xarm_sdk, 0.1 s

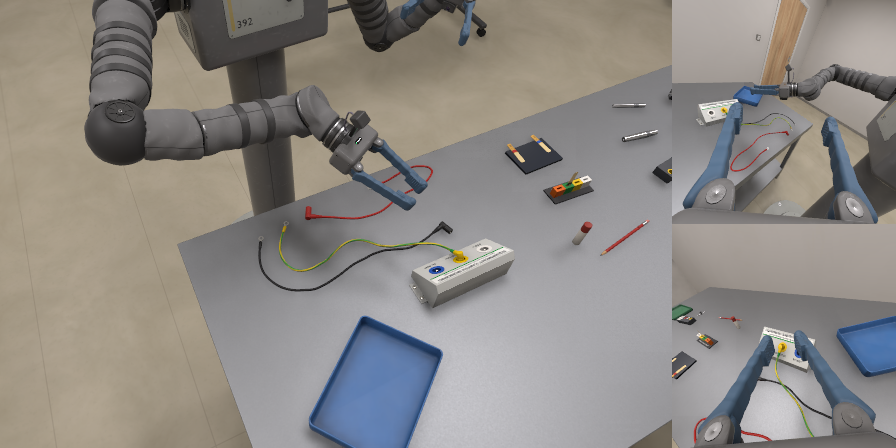R 588 64 204, 82 45 -36, 48 -88 -1, 32. L 292 310 321, 55 -83 -9, -82 -55 17, 124. Camera 1037 -373 915, -51 31 -80, 50 87 2
right.set_servo_cartesian([588.2, 63.9, 203.8, -178.1, -69.1, 26.7])
right.set_gripper_position(220)
left.set_servo_cartesian([291.8, 309.6, 320.9, 118.3, -79.1, 5.5])
left.set_gripper_position(850)

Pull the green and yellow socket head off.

right.set_servo_cartesian([598.1, 93.5, 185.3, -176.3, -61.3, 15.1])
left.set_servo_cartesian([291.6, 309.8, 320.8, 118.0, -79.1, 5.8])
